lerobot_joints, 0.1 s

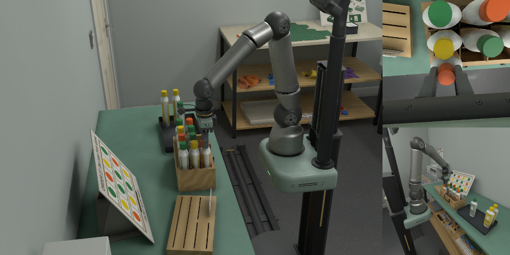R joints 4 5 22 123 -2 52 19, 401 108 194, 0 1 -100, 0 -100 -1, 28. Torso joints 502. Base. Camera 582 1543 1032, -8 -88 -47, -99 11 -4
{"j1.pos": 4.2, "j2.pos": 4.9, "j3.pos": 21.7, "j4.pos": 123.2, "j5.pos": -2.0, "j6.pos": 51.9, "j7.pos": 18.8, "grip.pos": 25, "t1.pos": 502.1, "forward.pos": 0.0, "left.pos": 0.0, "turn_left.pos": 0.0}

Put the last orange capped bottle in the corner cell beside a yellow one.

{"j1.pos": 4.2, "j2.pos": 4.9, "j3.pos": 21.7, "j4.pos": 123.2, "j5.pos": -2.0, "j6.pos": 51.9, "j7.pos": 18.8, "grip.pos": 49, "t1.pos": 502.2, "forward.pos": 0.0, "left.pos": 0.0, "turn_left.pos": 0.0}
